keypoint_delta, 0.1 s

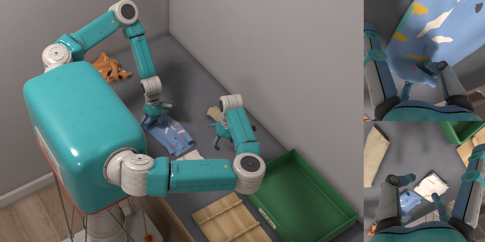R 184 1334 1038, -1 100 1, -83 -1 -56, 50, tips 0 -32 123, 96 0 109, 0 32 123, -95 0 110. L -87 1471 1253, 4 100 -3, 66 -5 -75, 26, tips 0 8 123, 96 0 109, 0 -31 122, -96 0 108. Base. Camera 1484, 1 76 65, 100 -2 0

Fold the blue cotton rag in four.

R500500500504500503497500498t500500500i500500500m500500499r498500498 L499505501497499502502499495t500496500i501500499m500499502r500500500 B500500500
